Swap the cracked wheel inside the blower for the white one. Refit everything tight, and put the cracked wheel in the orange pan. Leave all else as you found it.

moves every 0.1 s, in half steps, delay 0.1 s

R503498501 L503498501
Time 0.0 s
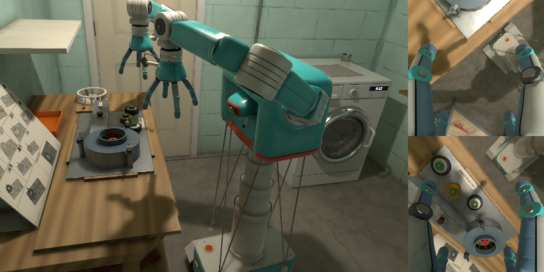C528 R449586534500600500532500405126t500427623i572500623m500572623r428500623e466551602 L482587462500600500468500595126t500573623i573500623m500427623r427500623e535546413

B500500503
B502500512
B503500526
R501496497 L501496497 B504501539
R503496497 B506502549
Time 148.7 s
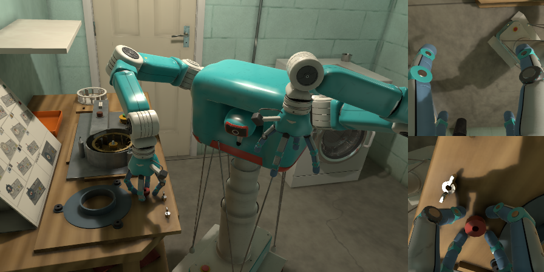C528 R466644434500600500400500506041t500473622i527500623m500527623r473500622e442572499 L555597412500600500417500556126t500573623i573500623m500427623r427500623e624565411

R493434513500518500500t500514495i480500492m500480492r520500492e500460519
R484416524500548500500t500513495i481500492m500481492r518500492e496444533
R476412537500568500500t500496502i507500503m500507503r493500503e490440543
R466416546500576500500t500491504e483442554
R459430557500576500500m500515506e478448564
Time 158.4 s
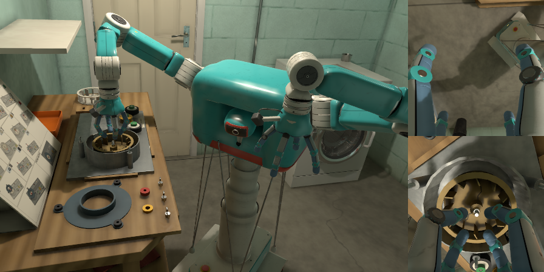C528 R434623481500600500452500588035t500476623i524500623m500524623r476500623e422556550 L555597412500600500417500556126t500573623i573500623m500427623r427500623e624566411

Re483536499
R503498501e484536501
R503498501e485536498
Re485538498
Re486538496
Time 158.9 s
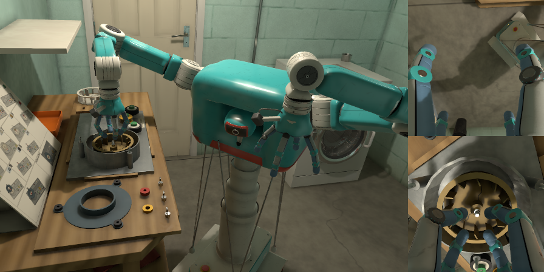C528 R434623481500600500452500588035t500476623i524500623m500524623r476500623e418566551 L555597412500600500417500556126t500573623i573500623m500427623r427500623e624565411

Re488538495
Re491532497
hold
hold
hold
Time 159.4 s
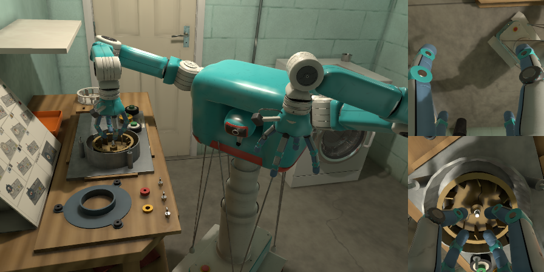C528 R433623481500600500452500588035t500476623i524500623m500524623r476500623e415574550 L555597412500600500417500556126t500573623i573500623m500427623r427500623e624566411

R503522501503500510500t500501500i498500499m500499500r501500500
R503548501504500520500t500504498i492500497m500494498r506500498
R503556501504498520500t500501500i498500500m500499500r501500500
R501548504502498512500t500503499i495500498m500495498r505500498
R501526504t500505499i493500498m500493498r507500498
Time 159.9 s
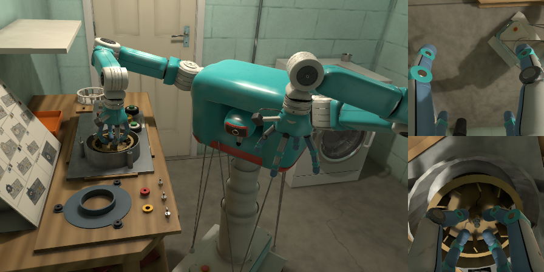C528 R433631481489599503452492587029t500478622i520500622m500521622r479500622e415576547 L555598412500600500417500556126t500573623i573500623m500427623r427500623e624566411

Rt500499501i500500501m500500501r499500501
Rt500502500i497500500m500497500r503500500
Rt500503499i494500498m500495498r505500498
Rt500502501i499500501m500499501r501500501
Rt500502501i503500501m500503501r501500501
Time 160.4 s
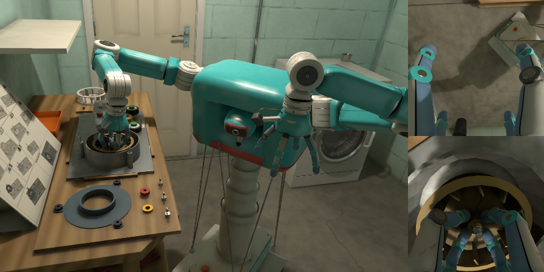C528 R433635481487599503452491587025t500480622i518500622m500518622r482500622e414578546 L555597412500600500417500556126t500573623i573500623m500427623r427500623e624566411

Rt500502502m500504502r496500502
Rt500504501
Rt500503500m500501500r499500500
Rt500506496i490500496m500490496r510500496
Rt500512493i481500491m500481491r520500491
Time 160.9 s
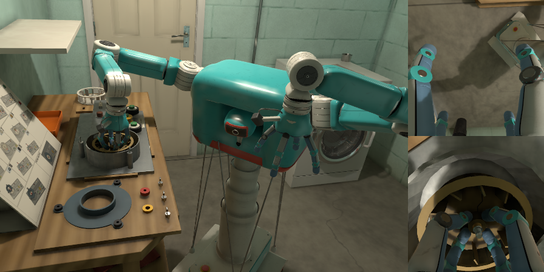C528 R433635481487599503452492587023t500484624i520500623m500520623r481500623e414578546 L555597412500600500417500556126t500573623i573500623m500427623r427500623e624566411

Rt500516490i476500487m500476487r524500487
R501494502t500515491m500479488
R501482502i480500489
R500468500t500514492r520500489
R501460502
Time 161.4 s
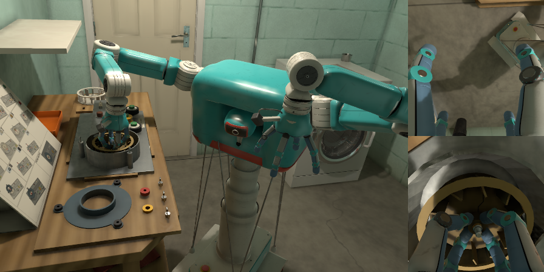C528 R433634481487599503452491587017t500486622i516500621m500516622r486500621e414577546 L555598412500600501417500556126t500573623i573500623m500427623r427500623e624566411

R501458502
R500452500
R498446501501504502500
R497434505499514503500
R491428511496530501500
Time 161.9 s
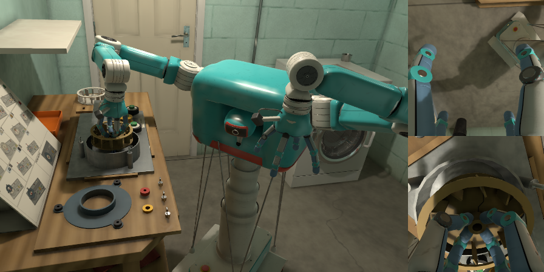C528 R433624481487599503452491587017t500486622i516500621m500516622r486500622e416573547 L555597412500600500417500556126t500573623i573500623m500427623r427500623e624566411

R477438526492560502500e506470532
R463454541489590504500
R456468547485602505500
R453476550485606507500
R452480553484606509500i480499489r520499487
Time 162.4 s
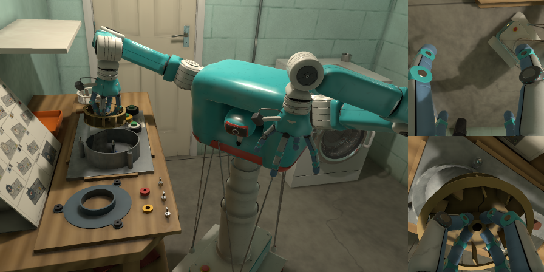C528 R426609489486599503513499599017t500486622i516500621m500516622r486500622e417567556 L555597412500600500417500556126t500573623i573500623m500427623r427500623e624565411

R452480553485604511500
R451480551483604512500
R451478551481604512500
R452478553479604513500
R452480553478604515500
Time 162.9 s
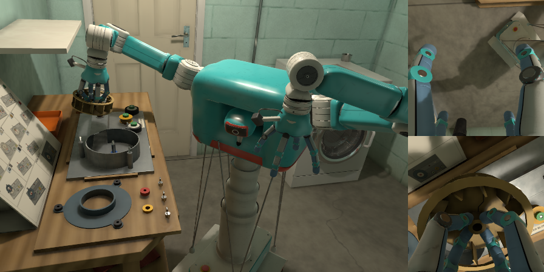C528 R412604503479598504589517543017t500486622i516500621m500516622r486500621e418567570 L555597412500600501417500556126t500573623i573500623m500427623r427500623e624565411

R451484551476602516500t500513492i480499489r520499488
R451488549474602517500
R448498548472600517500
R449510545469598520500
R450524541465598523500i480499489r520499488
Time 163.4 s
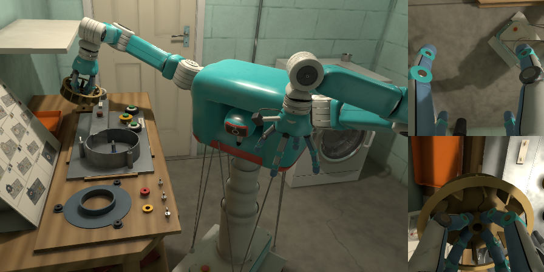C528 R399601516469595506580529448017t500486622i516500621m500516622r486500621e421568582 L555597412500600500417500556126t500573623i573500623m500427623r427500623e624565411

R453534536467592527500t500513493i480499489r520499488
R450546535474566531500i480499489r520499488
R444556536486536534500i480499489r520499488
R439564538496516533500i480498489r520498488
R434566538502504527500i480498489r520498488
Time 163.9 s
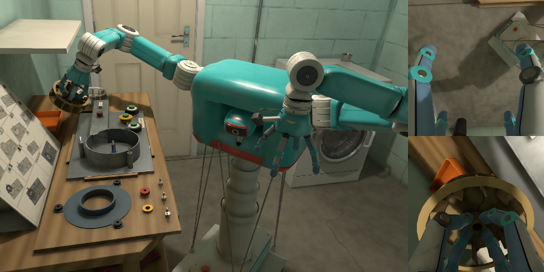C528 R386610525452587510523523405017t500486622i516500621m500516622r486500621e424571592 L555597412500600501417500556126t500573623i573500623m500427623r427500623e624565411

R436558529502500508500i480498489r520498488
R441546519499500490500i480498489r520498488
R453530511497500476500i480498489r520498488
R466518505495500466500i480498489r520498488
R471510501495500464500i480498489r520498488
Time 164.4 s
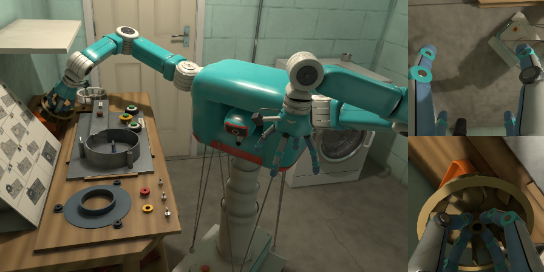C528 R367627533448585511517523404017t500486622i516500621m500516622r486500621e424573593 L555597412500600500417500556126t500573623i573500623m500427623r427500623e624565411

R467508496493500464500i480498489r520498488e484500463
R455508491489500466500i480498489r520498488
R441506485486498469500i480498489r520498488
R438510484488498476500i480498489r520498488
R442506483489500485500i480498489r520498488
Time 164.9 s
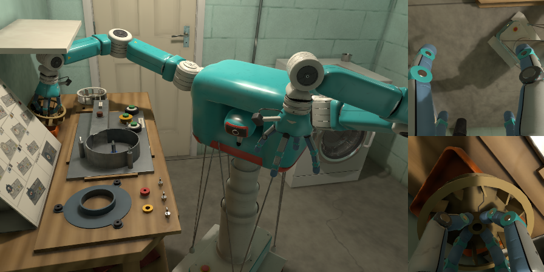C528 R357631531479598503523508403017t500486622i516500621m500516621r486500621e418575581 L555597412500600500417500556126t500573623i573500623m500427623r427500623e624566411

R465502488i480498489r520498488
R489496497497500499500i480498489r520498488
Ri480498489r520498488
Ri480498489r520498488
R500500500i480497489r520497488
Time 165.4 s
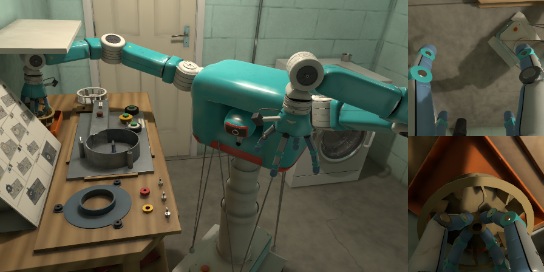C528 R349632528487599497524501403017t500486622i516500621m500516621r486500621e415577571 L555597412500600500417500556126t500573623i573500623m500427623r427500623e624566411

R499516498i480497489r520497488
R499532498i480497489r520497488
R500538500i480497489r521497488
R500536500i480497489r521497488
R503528501i480497488r521497487
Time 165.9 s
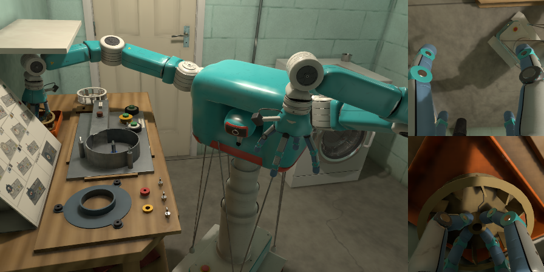C528 R348638528487599498524501403017t500486622i516500621m500516621r486500621e414579570 L555597412500600500417500556126t500573623i573500623m500427623r427500623e624566411

R503520501i480497489r521497487
R501510502i481497490r522497486
Ri482497491r522497485
R501502502501500502500i482497491r523497485
Ri482497491r523497485
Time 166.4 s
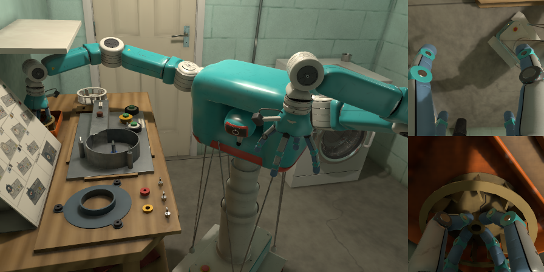C528 R349643528487599497524500403017t500486622i515500620m500516621r485500622e414581570 L555597412500600500417500556126t500573623i573500623m500427623r427500623e624566411

Ri482497491r523497485
Rt500510495i487498494m500485493r518498490
Rt500503498i495499498m500495498r506499497
Rt500499500i501500500m500501500r499500500
Rt500498500i502500500m500502500r498500500
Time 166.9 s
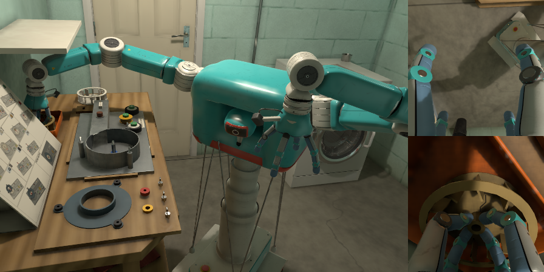C528 R349643528486599497524501403017t500486622i515500620m500516621r485500623e414581570 L555597412500600500417500556126t500573623i573500623m500427623r427500623e624566411

R499500503t500497500i503500500m500503500r497500500
Rt500497500m500503500r497500500
Ri503500501
Ri503500501m500501500
R501496502i503500501m500498500
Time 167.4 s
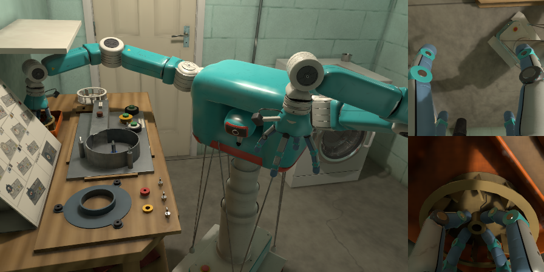C528 R348643528486599498524501403025t500482623i517500620m500520621r481500623e414581570 L555597412500600500417500556126t500573623i573500623m500427623r427500623e624566411

R503474503
R504452507i502500500
R515448533t500498500i501500501m500501501r498500500
R526458563499500498500t500497500m500503501
R531474585501500496500i501500501r498500500
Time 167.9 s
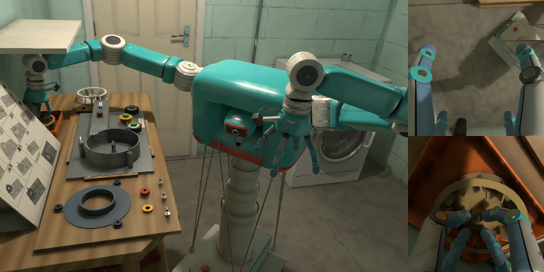C528 R350636531486599498524501403024t500481623i520500621m500518622r480500623e416578574 L555598412500600501417500556126t500573623i573500623m500427623r427500623e624566411

R533490590501500496500i501500501m500503501
R536498594501500496500t500499500i502500501r499500500
R536498595500500494500
R535496596502500493500
R534496594502500493500
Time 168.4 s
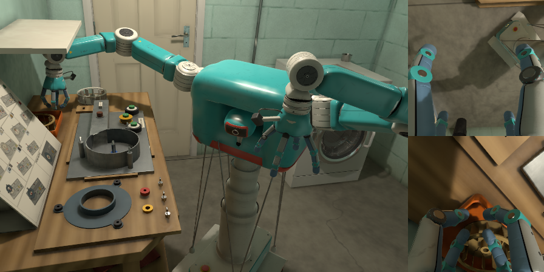C528 R359633555490599498524500403030t500478623i522500623m500522623r478500623e425574595 L555597412500600501417500556126t500573623i573500623m500427623r427500623e624566411

R534498594
R536496595501500496500m500501500e547496556
R536494595502500493500e545500551
R536496594502500493500
R534496594500500494500
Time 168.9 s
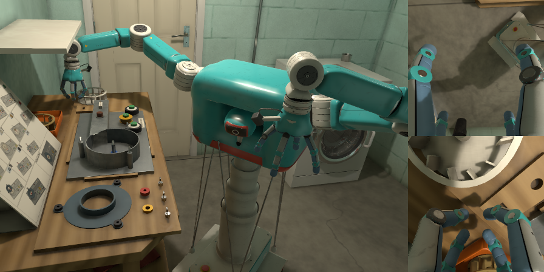C528 R369632580495600499524500403031t500478623i522500623m500522623r478500623e437573610 L555597413500600500417500556126t500573623i573500623m500427623r427500623e624565411

R533494592501500496500
R530494583503500495500
R525494566e528504521
R514496538
hold
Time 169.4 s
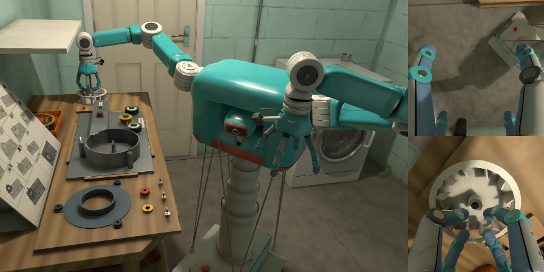C528 R378632601499600500524500403032t500478623i522500623m500523623r478500623e448572618 L555597413500600500417500556126t500573623i573500623m500427623r427500623e624565411

hold
hold
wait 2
R500498500
hold
hold
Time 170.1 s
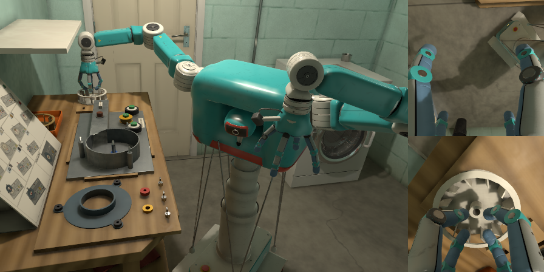C528 R379632604499600500524500403032t500478623i522500623m500523623r478500623e449572619 L555597412500600500417500556126t500573623i573500623m500427623r427500623e624566411

R503518501499500498500
R503538503
R503542503
R501534502
R501518502
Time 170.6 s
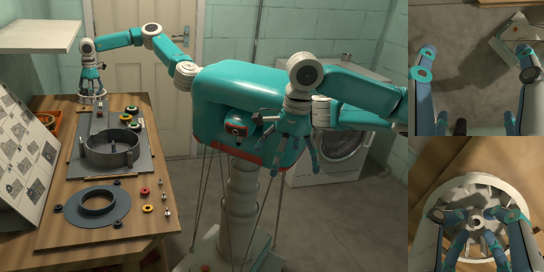C528 R379639604500600500524500403032t500478623i522500623m500523623r478500623e448573619 L555597413500600500417500556126t500573623i573500623m500427623r427500623e624566411

hold
hold
hold
Rt500507500i492500500m500492500r508500500
Rt500502500i497500499m500496499r504500499
Rt500509496i486500494m500486494r514500494
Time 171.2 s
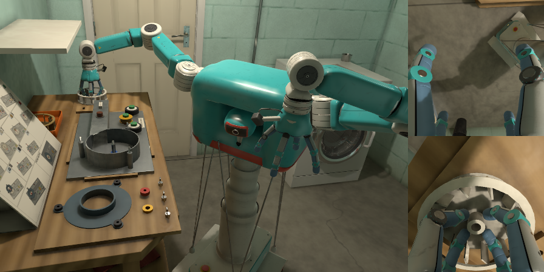C528 R379641604500600500524500403026t500481623i520500623m500520623r480500623e448573619 L555597412500600500417500556126t500573623i573500623m500427623r427500623e624566411

Rt500504500i495500500m500495500r505500500
Rt500501501i502500501m500502501r498500501
Rt500505498i491500496m500491496r509500496
Rt500514492i479500487m500479487r522500487
R500500500t500519487i471500480m500471480r529500479
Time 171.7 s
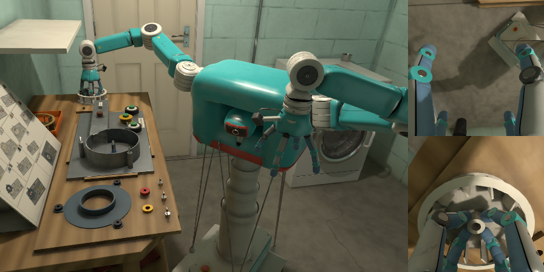C528 R379641604500600500524500403020t500483622i517500622m500517622r483500622e448573619 L555597413500600500417500556126t500573623i573500623m500427623r427500623e624566411

R504484499i473500482m500473482r528500481
R508456498t500517489r526500482
R527440487500496500500e526496515
R558444471500486500500t500516490e546496527
R572446454500478500500e548492525
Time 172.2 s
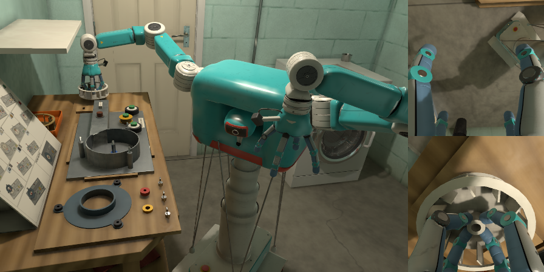C528 R383632602500600500527500404017t500485621i515500621m500515621r485500621e451572620 L555597412500600500417500556126t500573623i573500623m500427623r427500623e624566411

R563440440500474500500e534492514
R549436428499472498500
R538436421499470498500
R536450415497470499500
R538470406497470499500
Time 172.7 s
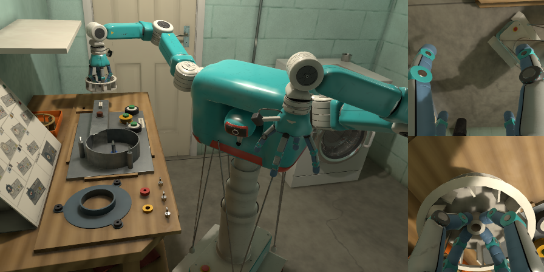C528 R397616584500600501551500414017t500485621i515500621m500515621r485500621e457570623 L555597412500600500417500556126t500573623i573500623m500427623r427500623e624565411

R540486399499470498500e462504480
R539494398500472500500e454506475
R537496398498472501500e450502468
R539494398497470499500e443502459
R539496398499470498500
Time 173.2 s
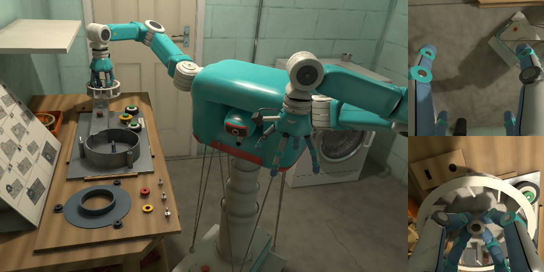C528 R407614556500600500572500431017t500485621i515500621m500515621r485500621e447570617 L555597413500600500417500556126t500573623i573500623m500427623r427500623e624565411

R539496398500472500500
R540496399498472501500
R540496399497470499500
R538496400499470498500
R537498398500472500500
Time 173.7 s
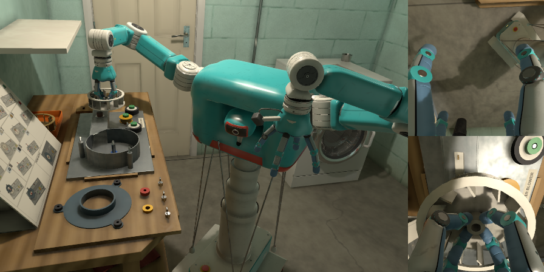C528 R417614528501600500589500453017t500485621i515500621m500515621r485500621e430570601 L555597413500600500417500556126t500573623i573500623m500427623r427500623e624565411

R537498398498472501500
R537496398498470501500
R537496398498470501500e466506393
R536498396500472500500e477500388
R535502399500472500500e485506392
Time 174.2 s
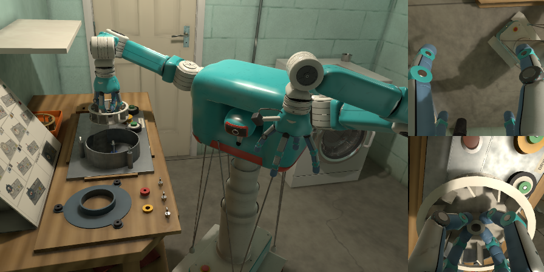C528 R427614500500600500598500479017t500485621i515500621m500515621r485500621e417573573 L555597412500600500417500556126t500573623i573500623m500427623r427500623e624565411

R534510403498470501500
R527528425498478501500
R515548462498490501500
R505544490
R503520501
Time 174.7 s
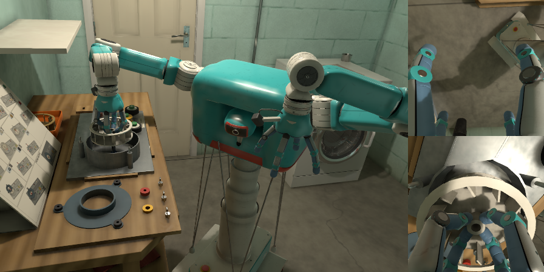C528 R433622481500600500600500497017t500485621i515500621m500515621r485500621e414576550 L555598412500600500417500556126t500573623i573500623m500427623r427500623e624565411

R503502501500500500500
hold
hold
hold
R501496502
R501496502
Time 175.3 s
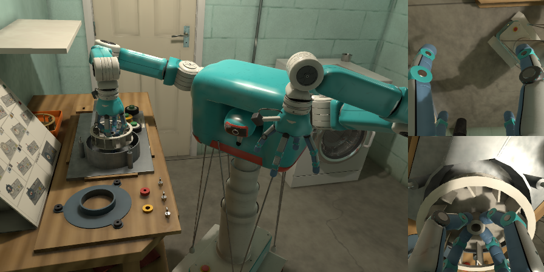C528 R433623481500600500600500497017t500485621i515500621m500515621r485500621e414577549 L555597412500600500417500556126t500573623i573500623m500427623r427500623e624565411

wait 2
R503502503
R504510505
R504516505
R501514504
R501508502
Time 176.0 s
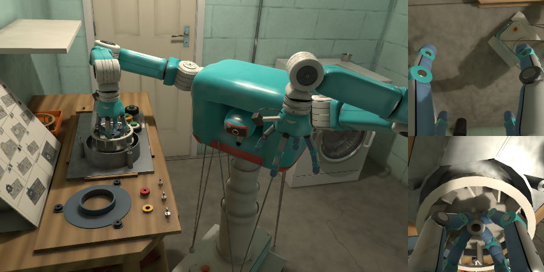C528 R433626481500600500600500497017t500485621i515500621m500515621r485500621e414578550 L555597412500600500417500556126t500573623i573500623m500427623r427500623e624565411

hold
hold
hold
R501500502
R502502499501500502500
R502504499
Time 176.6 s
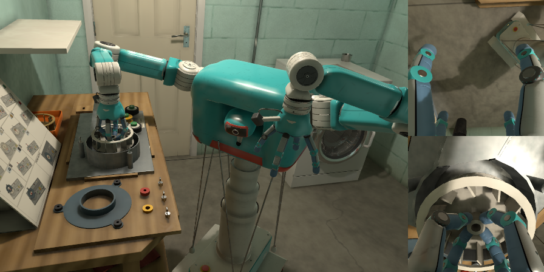C528 R433627481500600500600500497017t500485621i515500621m500515621r485500621e414579550 L555597412500600500417500556126t500573623i573500623m500427623r427500623e624565411

R500502500
R501500502
R501498502
hold
hold
R501508502
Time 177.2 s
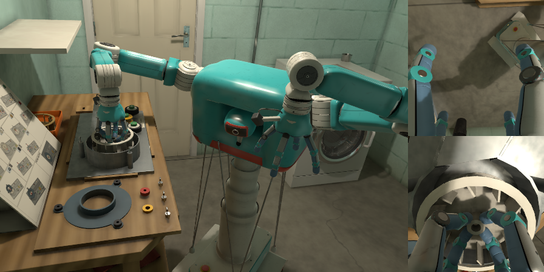C528 R433629481499600501600501497017t500485621i515500621m500515621r485500621e413579550 L555597412500600500417500556126t500573623i573500623m500427623r427500623e624565411

R501518502
R503524501
R503522501
R501518502
R501512502
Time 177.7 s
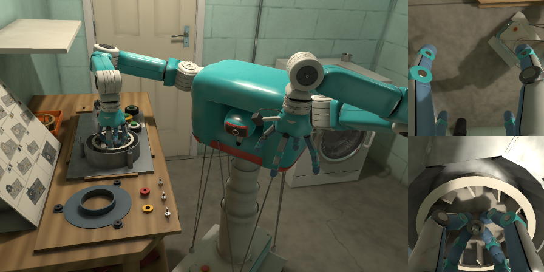C528 R433634481499600501600501497017t500485621i515500621m500515621r485500621e413582549 L555597412500600500417500556126t500573623i573500623m500427623r427500623e624565411

R501506502
hold
hold
Rt500508496i486501493m500486493r514501493
Rt500499500i499500500m500499500r501500500
Rt500499500i501500500m500501500r499500500
